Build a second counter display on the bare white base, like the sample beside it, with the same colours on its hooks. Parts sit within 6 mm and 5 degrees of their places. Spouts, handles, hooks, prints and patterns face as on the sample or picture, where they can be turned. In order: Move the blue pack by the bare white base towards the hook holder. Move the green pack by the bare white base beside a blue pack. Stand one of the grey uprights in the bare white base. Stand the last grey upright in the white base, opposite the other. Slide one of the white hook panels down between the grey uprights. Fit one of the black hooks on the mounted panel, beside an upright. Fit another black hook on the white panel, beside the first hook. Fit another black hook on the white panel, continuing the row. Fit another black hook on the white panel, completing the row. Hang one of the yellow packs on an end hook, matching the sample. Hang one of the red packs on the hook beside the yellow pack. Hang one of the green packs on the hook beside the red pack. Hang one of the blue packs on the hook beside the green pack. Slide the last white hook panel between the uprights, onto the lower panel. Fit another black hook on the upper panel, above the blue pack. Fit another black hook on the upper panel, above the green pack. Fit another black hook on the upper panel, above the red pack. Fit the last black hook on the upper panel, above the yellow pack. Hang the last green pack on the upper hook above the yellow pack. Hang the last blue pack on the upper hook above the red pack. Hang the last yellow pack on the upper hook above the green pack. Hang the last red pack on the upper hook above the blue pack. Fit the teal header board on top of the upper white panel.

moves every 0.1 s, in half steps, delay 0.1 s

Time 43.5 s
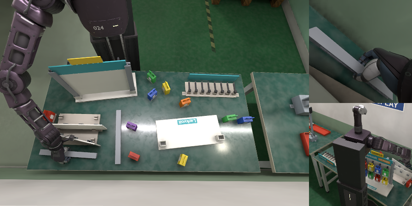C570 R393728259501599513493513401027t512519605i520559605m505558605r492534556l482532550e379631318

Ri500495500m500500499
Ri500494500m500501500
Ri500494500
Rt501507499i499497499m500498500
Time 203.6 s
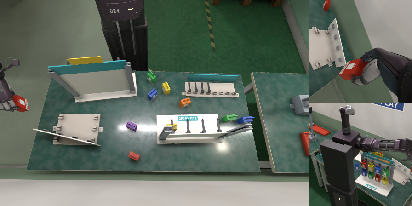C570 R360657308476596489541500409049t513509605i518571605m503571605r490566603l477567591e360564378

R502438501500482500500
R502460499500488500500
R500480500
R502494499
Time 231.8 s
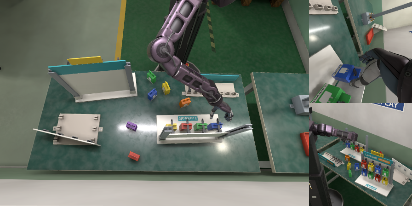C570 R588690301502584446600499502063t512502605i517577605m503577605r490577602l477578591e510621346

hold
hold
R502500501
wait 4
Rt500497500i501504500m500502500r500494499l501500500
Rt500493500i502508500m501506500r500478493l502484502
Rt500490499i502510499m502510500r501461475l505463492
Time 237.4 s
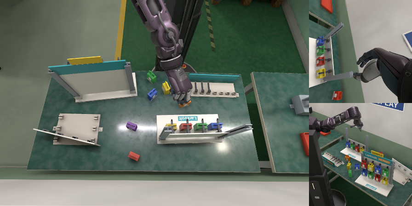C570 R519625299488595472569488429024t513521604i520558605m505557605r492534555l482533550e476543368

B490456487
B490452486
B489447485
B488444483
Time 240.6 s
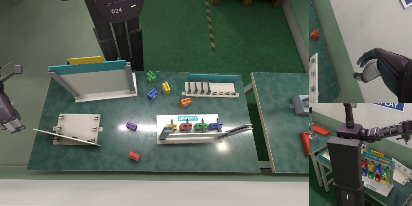C570 R396633278484596478545488412024t513521604i520558605m505557605r492534556l482533550e366551352

R501620498509538487500
R504620499509540487500
R504620501509540487500
R502620499509540487500
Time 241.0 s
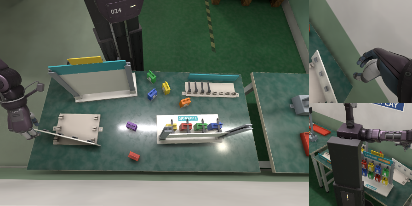C570 R396657278488599488519491402024t513521604i520558605m505557605r492534556l482533550e364571344

R500622500509540487500
R500620500509538487500
R502616499507538488500
R502606499508534490500
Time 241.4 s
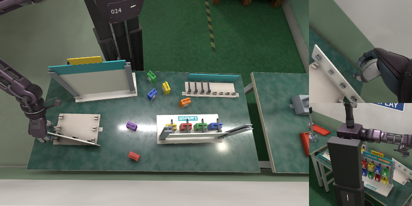C570 R396681278495600496493496400024t513521604i520558605m505557605r492534556l482533550e368587335

R501586502506528492500
R501560502505520495500
R500530500501512498500
hold
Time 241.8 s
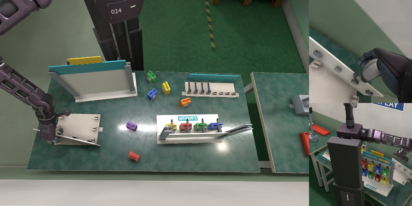C570 R396694278500600500477500403024t513521604i520558605m505557605r492534556l482533550e372597331

hold
R502498501
hold
R502512499
R500536500500498500500
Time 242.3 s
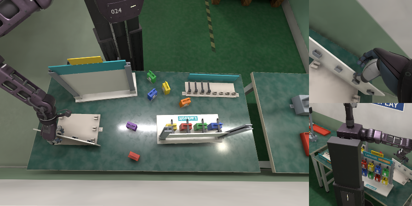C570 R396696278500600500477500403024t513521604i520558605m505557605r492534556l482533550e373598331

R500552500
R500554500
R500538500
hold
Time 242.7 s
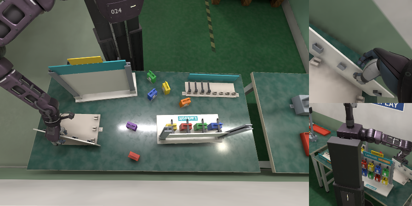C570 R396705278500600500478500402024t513521604i520558605m505557605r492534556l482533550e376605329

hold
R502498501
hold
Rt500505500i500496500m500495500
hold
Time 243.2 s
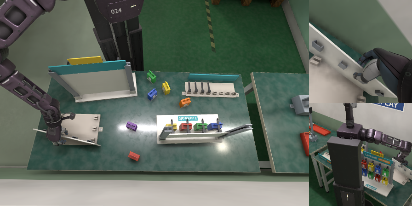C570 R396705278500600500478500403022t513522604i520557605m505557605r492534556l482533550e376605329

Ri500496500
Rt500504500i500496500m500495500
Rt500503500i500496500m500495500
Rt500503500i500496500m500495500
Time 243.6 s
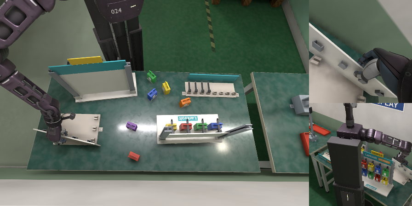C570 R396705278500600500478500402011t513527604i520552605m505550605r492534556l482533550e376605329

Rt500503500i500495500m500495500
Rt500504500i500496500m500495500
Ri500495500m500495500
Ri500495500m500496500
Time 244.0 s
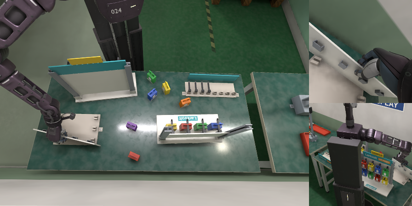C570 R396705278500600500478500402003t513530605i520547605m505545606r492534556l482533550e376605329

Rt500499500i500495500m500500499
Rt500506498i499498499m500497498
Rt501515494i498496497m499494496r500500498l500500498
Rt502523491i498493496m499490495
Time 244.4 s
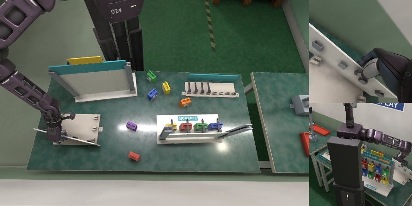C570 R396705278500600500478500403001t513530604i519544605m505544605r492534555l482533550e376605329

Rt503522491i498491496m499489495r500500497l501500498
Rm499489494l501500498
Rr500500498
Rt502520491i498490495r500500498l500500498
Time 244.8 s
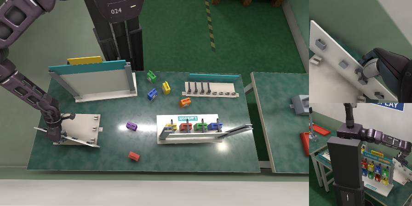C570 R396705278500600500478500402000t513532604i519545605m501543605r492534552l483533547e376605329

Rr500500498l500500498
hold
Rt501520491r500500498l501499500
Rl501499500
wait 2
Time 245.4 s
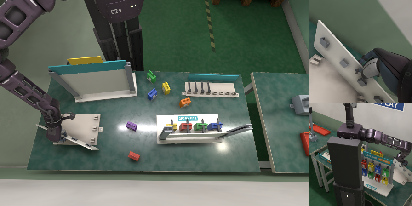C570 R396705278500600500478500403000t513532604i520545605m501543604r492533550l483532545e376605329

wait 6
R502478501
R502456501
R510438497
R522432496500498500500
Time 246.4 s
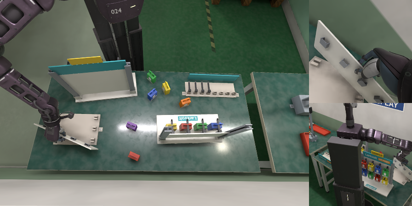C570 R396698278500600500478500403000t513532604i520545605m501543604r492533550l483532545e374600330

R542434495500494500500
R558440493500492500500
R570444492500490500500
R574446491500490500500
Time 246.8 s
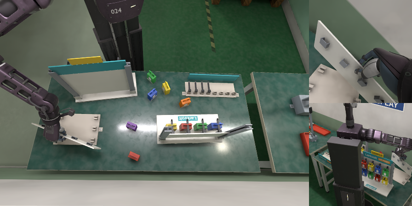C570 R406686276500600500482500402000t513532604i520545605m501543604r492533550l483532545e372595330

R572448492500490500500
R574446491499490498500
R574446491499490498500
R573448493500490500500
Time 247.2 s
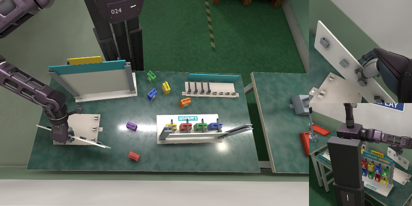C570 R420676274500600499489499401000t513532604i520545605m501543604r492533550l483532545e374595328

R573448493498490501500
R572448492498492501500
R574446491500492500500e525504471
R570450492500490500500e525500471
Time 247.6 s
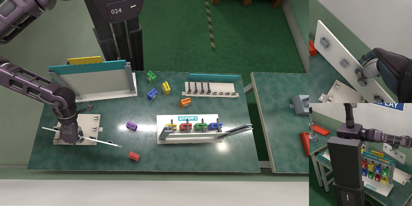C570 R434666272500600499495499400000t513532604i520545605m501542604r492533550l483532545e378597323

R560456493
R547466496500494500500
R527480499500496500500
hold
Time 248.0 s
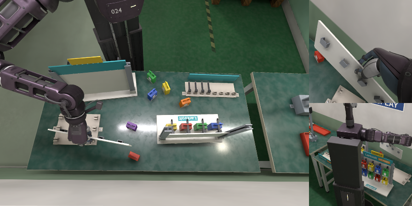C570 R444659271500600499500499400000t513532604i520545605m501542604r492533550l483532545e382597319

R502498501
hold
hold
B500502499
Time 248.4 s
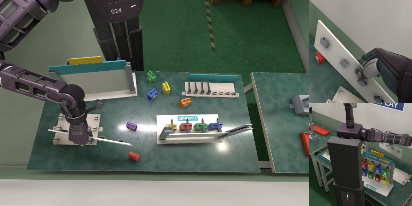C570 R444659271500600499500499400000t513532604i520545605m501543604r492533550l483532545e382597319

B499508498
B498517496
B496526493
B495535490
